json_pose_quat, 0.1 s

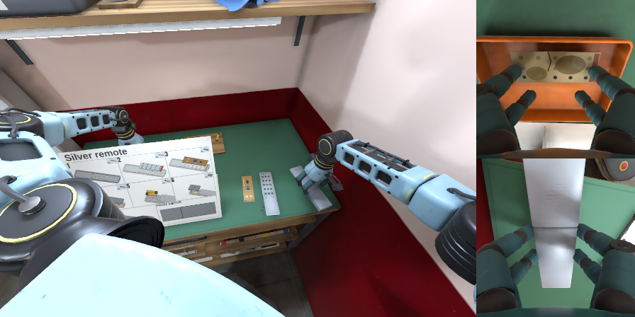R 545 -10 62, 0 0 -100, -79 61 0, 42, tips 18 -29 131, 19 29 131, -19 29 131, -19 -29 131. L 317 657 37, -1 0 -100, 68 -74 0, 79, tips 19 47 131, 19 -48 131, -19 -34 131, -19 34 131. Base. Head 31 50. Camera 119 43 628, 54 33 -77, 52 -85 0
{"right": {"position": [0.545, -0.010, 0.062], "rotation": [0.001, 0.440, -0.898, 0.002], "gripper": 0.042, "thumb": [0.018, -0.029, 0.131], "index": [0.019, 0.029, 0.131], "middle": [-0.019, 0.029, 0.131], "ring": [-0.019, -0.029, 0.131]}, "left": {"position": [0.317, 0.657, 0.037], "rotation": [0.000, -0.932, -0.362, 0.003], "gripper": 0.079, "thumb": [0.019, 0.047, 0.131], "index": [0.019, -0.048, 0.131], "middle": [-0.019, -0.034, 0.131], "ring": [-0.019, 0.034, 0.131]}, "base": [0.000, 0.000, 0.000], "head": [0.548, 0.881]}

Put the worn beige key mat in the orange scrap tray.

{"right": {"gripper": 0.027, "thumb": [0.018, -0.002, 0.122], "index": [0.019, -0.015, 0.107], "middle": [-0.019, -0.016, 0.106], "ring": [-0.019, 0.015, 0.107]}, "left": {"position": [0.316, 0.658, 0.022], "rotation": [0.001, -0.932, -0.362, -0.001], "gripper": 0.064, "thumb": [0.019, 0.038, 0.131], "index": [0.019, -0.036, 0.131], "middle": [-0.019, -0.035, 0.131], "ring": [-0.019, 0.035, 0.131]}}
